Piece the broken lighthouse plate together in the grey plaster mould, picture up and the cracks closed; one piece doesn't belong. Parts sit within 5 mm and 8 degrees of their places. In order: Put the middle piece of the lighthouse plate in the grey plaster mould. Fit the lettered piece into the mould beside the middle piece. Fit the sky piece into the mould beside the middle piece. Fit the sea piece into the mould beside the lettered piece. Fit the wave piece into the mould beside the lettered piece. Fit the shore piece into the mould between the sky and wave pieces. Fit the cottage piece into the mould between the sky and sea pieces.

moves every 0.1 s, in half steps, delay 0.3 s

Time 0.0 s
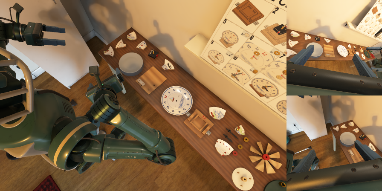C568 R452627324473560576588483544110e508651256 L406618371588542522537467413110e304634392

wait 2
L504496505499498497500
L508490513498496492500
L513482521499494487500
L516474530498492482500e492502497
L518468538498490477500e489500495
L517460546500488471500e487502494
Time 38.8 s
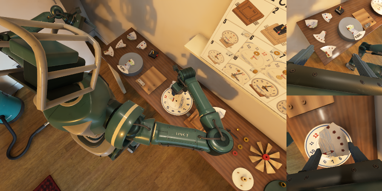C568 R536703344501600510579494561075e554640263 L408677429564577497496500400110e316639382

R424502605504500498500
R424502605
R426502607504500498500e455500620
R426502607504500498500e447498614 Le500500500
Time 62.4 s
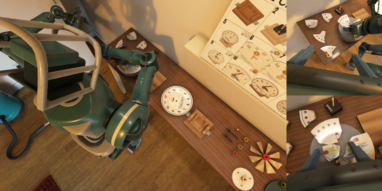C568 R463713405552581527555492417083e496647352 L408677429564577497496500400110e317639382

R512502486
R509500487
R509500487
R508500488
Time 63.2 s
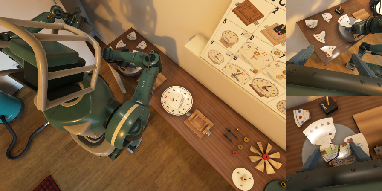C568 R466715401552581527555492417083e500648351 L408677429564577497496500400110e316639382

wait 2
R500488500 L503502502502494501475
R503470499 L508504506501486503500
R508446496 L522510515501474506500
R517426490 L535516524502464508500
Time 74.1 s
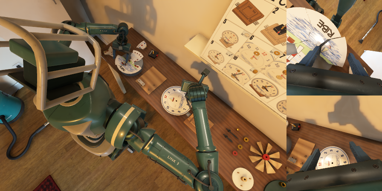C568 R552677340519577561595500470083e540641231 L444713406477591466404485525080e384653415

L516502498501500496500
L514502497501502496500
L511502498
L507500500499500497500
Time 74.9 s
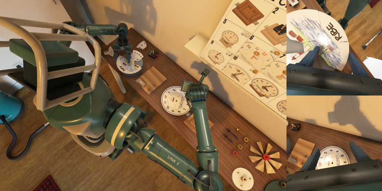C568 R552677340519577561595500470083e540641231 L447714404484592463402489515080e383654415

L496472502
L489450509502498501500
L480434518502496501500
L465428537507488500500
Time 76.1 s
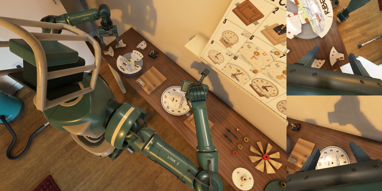C568 R552677340519577561595500470083e540641231 L428696424493597476402488482084e364644414

L471566529511480505500
L484556513508488503500
L492538504504494501500
L499520502502498501500
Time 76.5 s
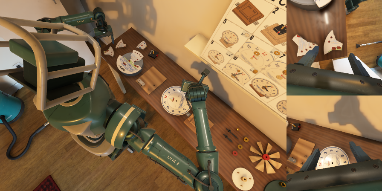C568 R552677340519577561595500470083e540641231 L418708435493599485410487459084e356645412

L500508500502498501500
hold
hold
L499516497
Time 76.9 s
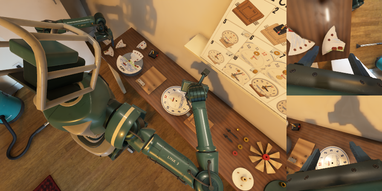C568 R552677340519577561595500470083e540641231 L416715436492599488412487455084e355648412

L501532496500498500500
L499540494
L501534496501498498500
L499524497
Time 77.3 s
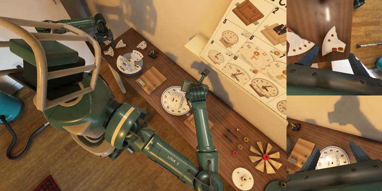C568 R552677340519577561595500470083e540641231 L416717435492599488412487454084e355648411

L500514500
L500508500
hold
hold
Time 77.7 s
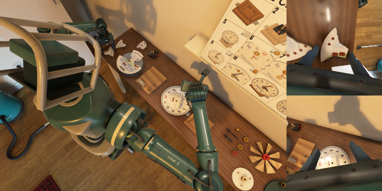C568 R552677340519577561595500470083e540641231 L416723435493599488412488453084e355651411

L500500500497500501484
hold
L500500500500500500500
hold
hold
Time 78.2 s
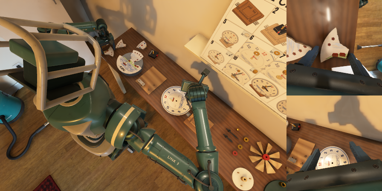C568 R552677340519577561595500470083e540641231 L416724435493599488413488453082e355651411

L500500500500500500495
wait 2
L500488500
L501476498500498500500
L509458497501492498500
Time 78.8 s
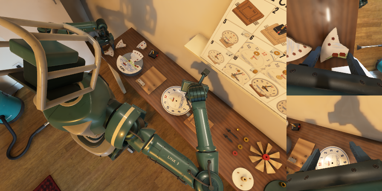C568 R552677340519577561595500470083e540641231 L416724435493599488413488453072e355651411

L520446492501482498500
L534442489502464494500
L543450486503450492500
L547462484506442492500
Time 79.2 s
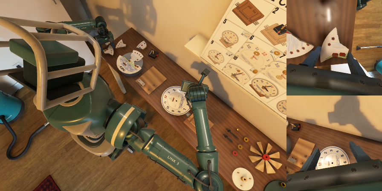C568 R552677340519577561595500470083e540641231 L418718434494599488414489450072e355650411

L550468483506438492500
L547476484507436493500
L546482485507436493500e511488505
L546488485509436494500e515494506
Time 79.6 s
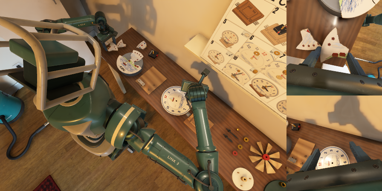C568 R552677340519577561595500470083e540641231 L426708431503600491437494422072e355647412

L545490487511436495500e520500506
L543494486511434495500e529502507
L542498488511434495500e533502508
L538502487511434498500e538502509
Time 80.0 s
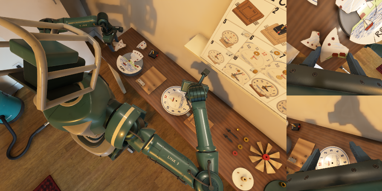C568 R552676340519577561595500470083e540642231 L436704428509600499478501402072e358646413

L535506487510434500500
L528508490509442501500
L519510493508452503500
L509512497506466502500
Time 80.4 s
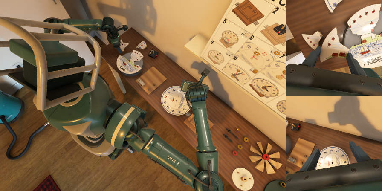C568 R552677340519577561595500470083e540641231 L444704426508599512525509404072e365647415

L506510499504478501500
hold
L500502500
hold
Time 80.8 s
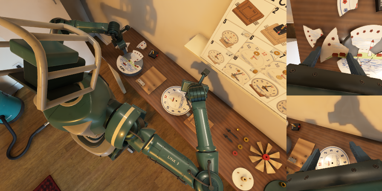C568 R552677340519577561595500470083e540642231 L448706425502598518553514417072e373648416

hold
L507512486498498499500
L515524471
L517528464498498499500
L516526470498500499500
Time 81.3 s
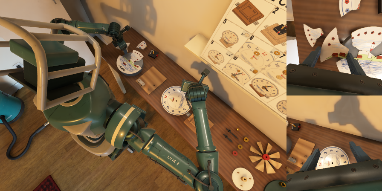C568 R552677340519577561595500470083e540642231 L448707425502598519555515418072e374648416

L511520481498500499500
L504514493498500499500
hold
hold
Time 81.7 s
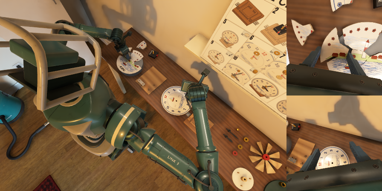C568 R552677340519577561595500470083e540642231 L452713418502598518556514418072e377652415

hold
L500500500500500500510
L500500500500500500508
hold
hold
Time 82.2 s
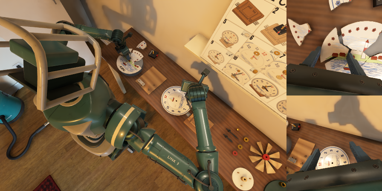C568 R552677340519577561595500470083e540642231 L452714418502598517556513418072e377653415

L502500501500504500500
L505500503501514498500
L509500504502520497500
L511500505502522497500
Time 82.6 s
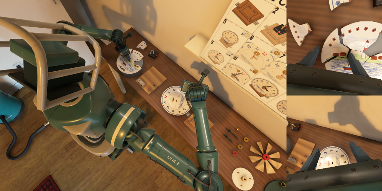C568 R552677340519577561595500470083e540642231 L452714418502598517556513418080e377653415

L509502501499516497500
L508502496498508499500
L507502490498502499500
L506500487498500499500
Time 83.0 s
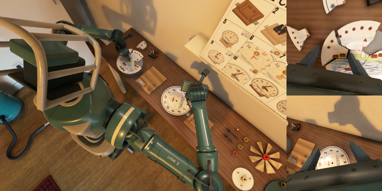C568 R552677340519577561595500470083e540642231 L454714419506598518546513412080e377652415

L505500489498500499500
L506500492498500499500
L503500495
hold
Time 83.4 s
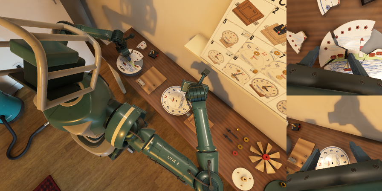C568 R552677340519577561595500470083e540642231 L455714417508598516543512411080e378653415

hold
hold
L499488502500500500507
L498472503
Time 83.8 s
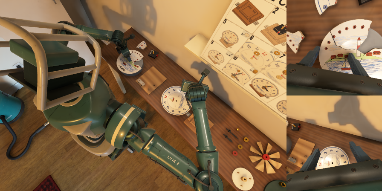C568 R552677340519577561595500470083e540642231 L456714416508598516543511410080e378653415

L493448510500498500500
L488432521498494499500
L479426539494480498500e476460503
L468436551489464498500
L464458560488452497500
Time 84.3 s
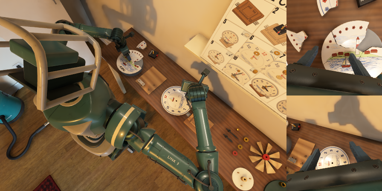C568 R552677340519577561595500470083e540642231 L455709417508598516543511411087e377651416

L463484562486448495500
L463504562487446494500
L464522560488448492500
L467540555487448491500
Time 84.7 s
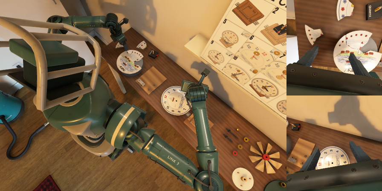C568 R552677340519577561595500470083e540641231 L449696426507599511563504422087e371644416

L474554550490450491500
L481562538494460491500
L488562525496470492500
L494552513496480495500
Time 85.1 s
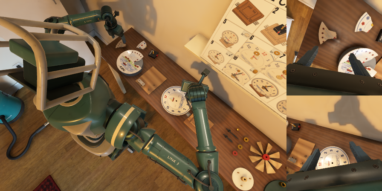C568 R552677340519577561595500470083e540641231 L442699439510599505587493452087e365647415

L499536504499488497500
L502520501
hold
L500502500500500500500
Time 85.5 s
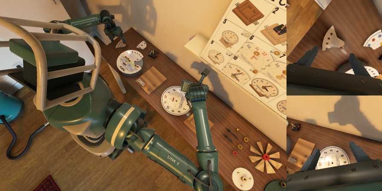C568 R552677340519577561595500470083e540641231 L439712445514599503596487474087e363652413

L500500500
L500502500
L502516501
L504534501
L504542501
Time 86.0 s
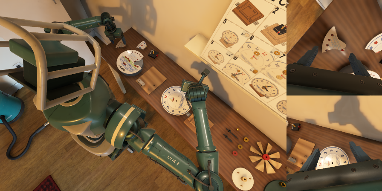C568 R552677340519577561595500470083e540641231 L439714445515599504596487476087e363653413

L504536501
L500526500
L500514500500498500500
L500506500
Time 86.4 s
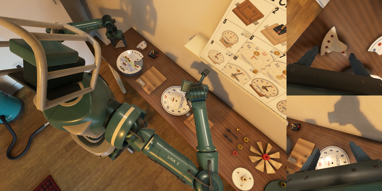C568 R552677340519577561595500470083e540641231 L439720445515599504596487476087e365656413

hold
hold
L500502500500500500484
hold
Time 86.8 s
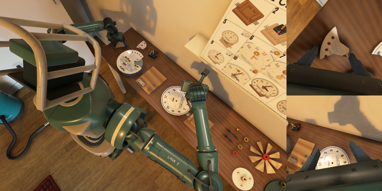C568 R552677340519577561595500470083e540641231 L439723445514599504596487477087e365657413

hold
hold
hold
hold
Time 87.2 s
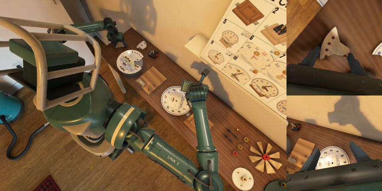C568 R552677340519577561595500470083e540641231 L439724445514599504596487477075e365657413

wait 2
L503490499
L505478496500502500500
L511460491500508500500
L518452483501518503500
L530452474502536504500e520476509
L537462467502550504500e528478509
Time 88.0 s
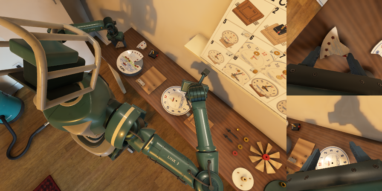C568 R552677340519577561595500470083e540641231 L440722445514599504596487477074e365656413

L538468465502558504500
L538474465504560505500
L537480467505560503500
L538484465505562503500
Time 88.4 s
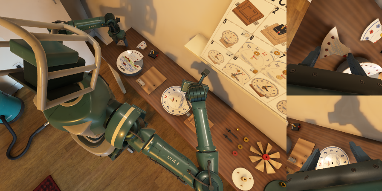C568 R552677340519577561595500470083e540642231 L446712440513599502588489455074e369652415

L538484465506562502500
L540486466506562502500
L538490465504560501500
L538490465504562501500
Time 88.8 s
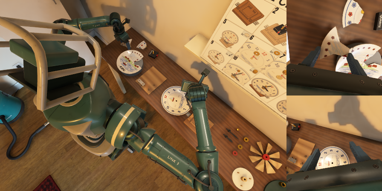C568 R552677340519577561595500470083e540642231 L453708433510599500561493421074e376650416

L538492465506562499500
L538492468506564499500
L538496468507562497500
L538496468507562497500
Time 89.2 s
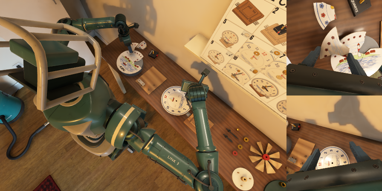C568 R552677340519577561595500470083e540642231 L461706426509600499521497402074e383649416

L537498467507562497500
L536498469505562496500
L536500469503564495500
L536500469503564495500
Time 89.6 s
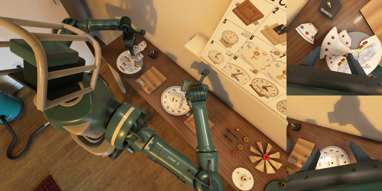C568 R552677340519577561595500470083e540642231 L470704419510599499475502403074e390649415

L536502469503564495500
L533504469503564495500
L532506471502564494500
L528508473502562494500
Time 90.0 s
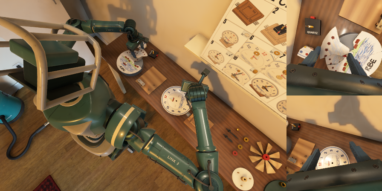C568 R552677340519577561595500470083e540642231 L477704413513599497435506424074e396649414

L523508477502556494500
L517510482502546494500
L511508491501534496500
L505506496499522497500
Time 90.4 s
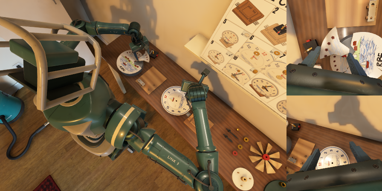C568 R552677340519577561595500470083e540642231 L484705407515599493409511461074e402650413

hold
L500502500500504500500
hold
hold
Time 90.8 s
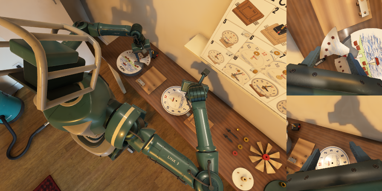C568 R552677340519577561595500470083e540642231 L487707404516598490402514486074e404651412

L483512500499500502500
L467524502
L462528503498498503500
L469524503
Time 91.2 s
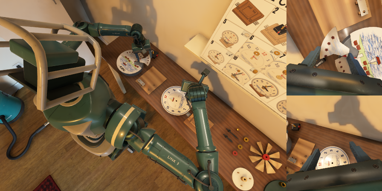C568 R552677340519577561595500470083e540642231 L487707404515598489402514488074e404652412

L482518502
L493514500
hold
hold
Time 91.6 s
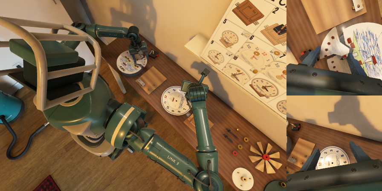C568 R552677340519577561595500470083e540642231 L480712405514598488402512487074e399654413

L500500500
hold
L500500500500500500510
L500500500500500500508
hold
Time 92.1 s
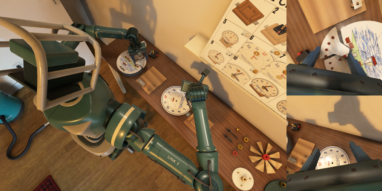C568 R552677340519577561595500470083e540642231 L479714405514598488402512487074e398655413

hold
L500500500500502500500
L499500494499512502500
L499500487497524501500
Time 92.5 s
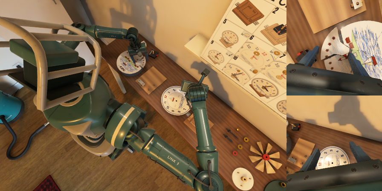C568 R552677340519577561595500470083e540642231 L479714405514598488402512487082e398655413

L498500484497530501500
L497500486497528501500
L492500490499518502500
L488500497
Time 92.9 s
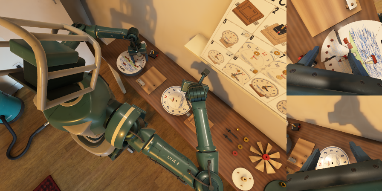C568 R552677340519577561595500470083e540642231 L479714403512598486401512498082e399655413

L486500500
L486502503501500503500
L489502502
L493500500
